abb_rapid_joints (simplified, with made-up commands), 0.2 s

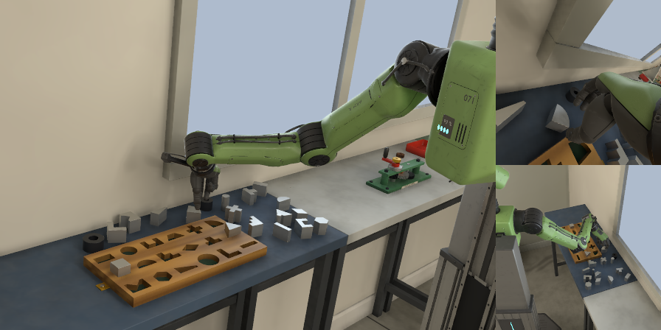R joints 14 40 70 -105 108, 374 -571 73, -7 -5 -100, -58 -81 8, 42, tips 15 18 124, 24 76 125, 6 75 125, -10 40 66. Torso joints 841. Camera 977 817 786, -43 -82 -37, -90 42 12
MoveAbsJ [14.1,40.0,70.4,-105.2,107.7], v10, fine, tool0;
g_MoveTo 42.4;
Set_thumb [14.9,18.1,124.4];
Set_index [23.7,75.8,125.1];
Set_middle [6.4,75.3,125.3];
Set_ring [-10.0,40.3,66.1];
Set_torso [841.0];

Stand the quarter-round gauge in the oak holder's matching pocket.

MoveAbsJ [15.2,40.3,68.2,-105.1,109.9], v50, fine, tool0;
g_MoveTo 42.8;
Set_thumb [14.9,18.2,124.4];
Set_middle [6.8,75.3,125.4];
Set_ring [-10.0,40.6,65.8];
